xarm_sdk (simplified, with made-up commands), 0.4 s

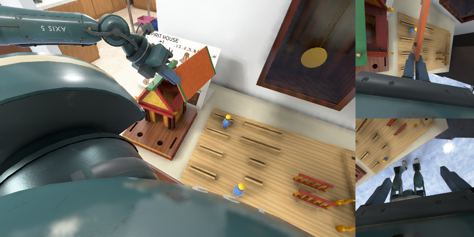R 382 -166 455, 0 0 -100, 0 -100 0, 110. L 357 387 319, 58 -32 -74, 17 -85 50, 5. Base. Head 49 49. Camera 81 59 627, 44 50 -75, 75 -66 0
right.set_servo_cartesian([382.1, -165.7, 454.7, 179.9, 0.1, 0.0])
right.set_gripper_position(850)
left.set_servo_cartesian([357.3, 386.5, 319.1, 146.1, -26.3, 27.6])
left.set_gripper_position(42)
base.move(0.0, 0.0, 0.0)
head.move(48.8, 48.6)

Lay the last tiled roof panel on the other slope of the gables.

right.set_servo_cartesian([382.1, -166.1, 454.6, 180.0, 0.0, 0.0])
left.set_servo_cartesian([357.4, 386.1, 319.5, 146.1, -26.4, 27.6])
left.set_gripper_position(4)
base.move(-0.2, 0.2, 3.1)
